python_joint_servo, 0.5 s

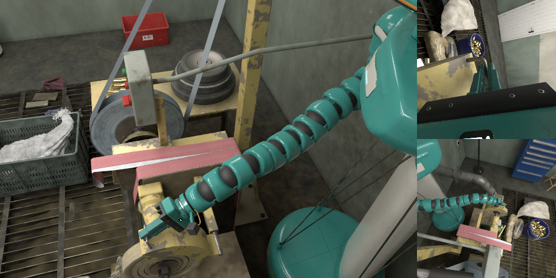R joints -52 25 -9 6 -24 -13 115, 520 623 881, 50 75 -42, 30 31 90, 8. Torso joints 524. Camera 159 936 1755, 33 -60 -73, -87 -50 2
arm.servo_j([-0.914, 0.432, -0.161, 0.112, -0.425, -0.219, 2.011])
arm.gripper.move(0.008)
torso.move(0.524)

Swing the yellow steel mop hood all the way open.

arm.servo_j([-0.912, 0.363, -0.233, 0.263, -0.497, -0.354, 1.859])
arm.gripper.move(0.000)
